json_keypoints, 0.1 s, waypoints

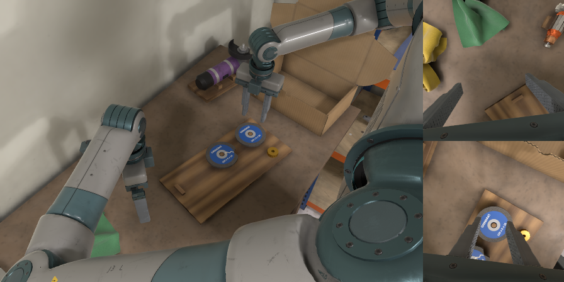R 437 -358 900, 0 -1 -100, -100 -8 0, 50. L 537 73 937, 0 0 -100, 72 -69 0, 128. Base. Camera 148 402 1730, 32 -55 -77, -85 -52 2
{"right": {"points": [436.8, -356.6, 1020.4, 471.8, -354.9, 900.4, 401.6, -360.3, 900.5]}, "left": {"points": [536.4, 73.1, 1056.6, 590.2, 21.7, 936.9, 483.6, 123.9, 936.2]}, "base": [0.0, 0.0, 0.000]}

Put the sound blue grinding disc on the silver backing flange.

{"right": {"points": [432.6, -352.8, 997.2, 467.3, -350.4, 877.1, 397.2, -356.1, 877.4]}, "left": {"points": [542.0, 95.2, 1057.5, 595.1, 43.5, 937.7, 489.3, 146.6, 937.4]}, "base": [0.1, 0.4, 0.001]}
